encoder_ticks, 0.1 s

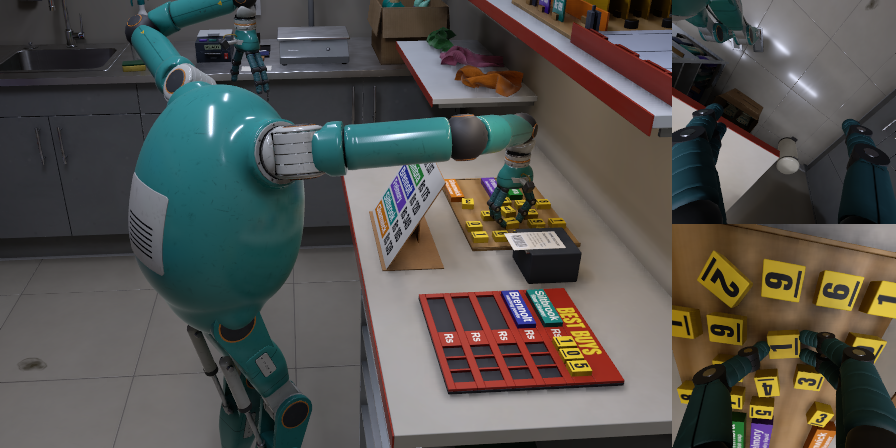R joints 93 60 -91 65 -76 76 43, 583 -339 30, 0 0 -100, -93 36 0, 32, tips 0 -25 145, 12 24 146, -12 24 146. L joints 151 113 -110 127 -59 107 136, 268 365 272, -1 0 -100, -3 100 0, 126, tips 0 75 145, 12 -74 147, -12 -74 147. Torso joints 474. Base. Camera -695 -1334 822, 53 71 -46, 80 -60 -1
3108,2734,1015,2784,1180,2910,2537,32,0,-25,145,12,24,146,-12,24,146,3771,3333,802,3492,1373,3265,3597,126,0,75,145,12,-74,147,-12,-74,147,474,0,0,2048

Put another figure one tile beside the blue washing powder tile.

3122,2745,1018,2794,1182,2924,2540,17,0,-16,143,12,17,145,-12,18,145,3771,3334,802,3493,1373,3266,3597,126,0,75,145,12,-74,147,-12,-74,147,474,0,0,2048
